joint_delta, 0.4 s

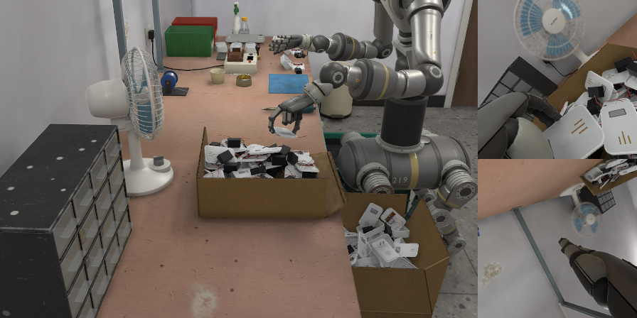R joints -3 18 -9 123 -28 -3 -67, 547 -189 982, 86 -36 36, 42 90 -13, 25, tips 47 87 62, 23 122 80, 4 129 86, -15 122 82, -33 103 72. L joints 21 53 9 85 42 -51 3, 602 572 924, 23 16 -96, -95 -20 -25, 53, tips 12 -9 104, 20 -74 105, 5 -75 105, -8 -36 47, -18 -35 42. Torso joints 236. Camera 791 1845 1533, -4 -88 -48, -100 5 -1

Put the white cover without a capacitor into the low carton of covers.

R500500500500500500500499t500501500i500500500m500500500r500500500l500500500 L572501444341621546340485t501486499i500507500m500507499r500501500l500500500
